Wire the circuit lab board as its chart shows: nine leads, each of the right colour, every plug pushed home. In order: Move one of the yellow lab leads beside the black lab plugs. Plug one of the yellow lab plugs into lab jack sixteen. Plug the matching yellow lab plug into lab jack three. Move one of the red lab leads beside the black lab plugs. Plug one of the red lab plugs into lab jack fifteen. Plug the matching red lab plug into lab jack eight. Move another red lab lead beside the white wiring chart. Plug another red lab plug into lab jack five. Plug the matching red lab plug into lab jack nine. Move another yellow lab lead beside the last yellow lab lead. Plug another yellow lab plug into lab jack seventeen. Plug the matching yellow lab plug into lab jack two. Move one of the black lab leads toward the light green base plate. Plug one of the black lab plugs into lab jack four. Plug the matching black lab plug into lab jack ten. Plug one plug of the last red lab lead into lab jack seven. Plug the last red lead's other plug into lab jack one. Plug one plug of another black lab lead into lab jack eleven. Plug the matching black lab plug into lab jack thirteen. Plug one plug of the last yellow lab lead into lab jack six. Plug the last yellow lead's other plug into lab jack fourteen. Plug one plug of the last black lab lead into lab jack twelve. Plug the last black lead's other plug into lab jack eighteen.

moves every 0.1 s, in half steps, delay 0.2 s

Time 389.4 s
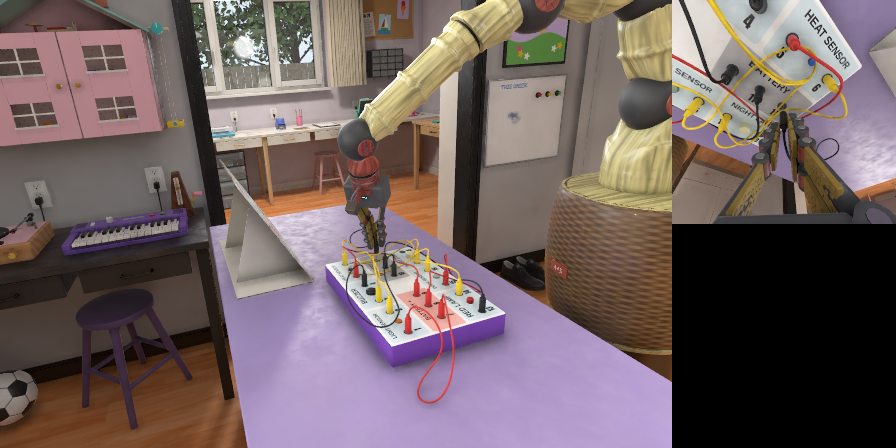C520 R515597486515592536409498541011e592475473

R504506502
R504506502
hold
hold
R504500502
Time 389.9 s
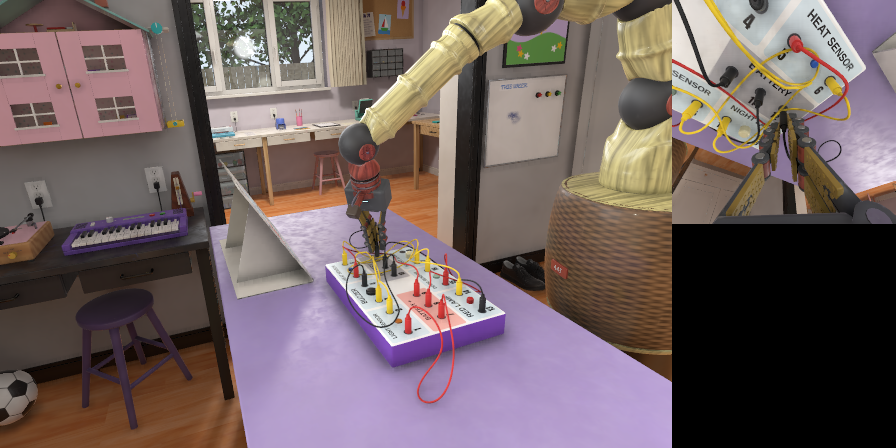C520 R516599486514592536409498541011e592476473

hold
hold
R504506502502502499500
R504514502
R504520502
R504520502
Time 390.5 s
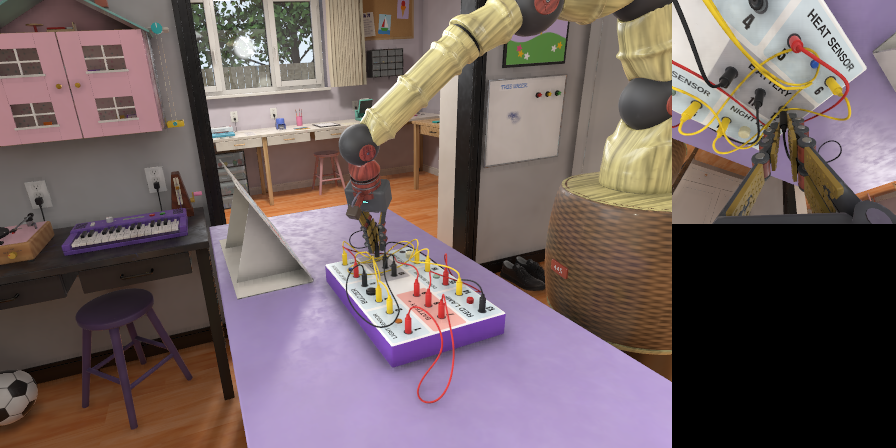C520 R516600486515592536409498542011e591476473

R505520504497498499500
R505522504494498501500
R506520506492500502500
R507518505
R505510504502500499500
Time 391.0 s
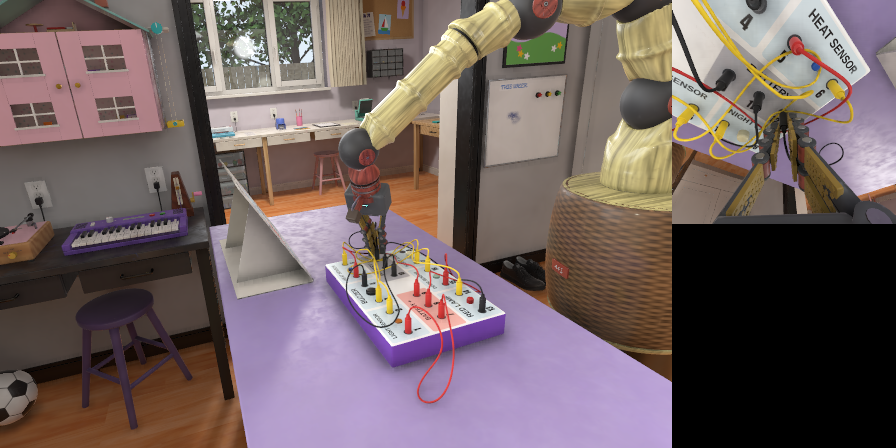C520 R515602486515592536409498541011e590478473

R503504501507500496500
hold
hold
R504504502
hold
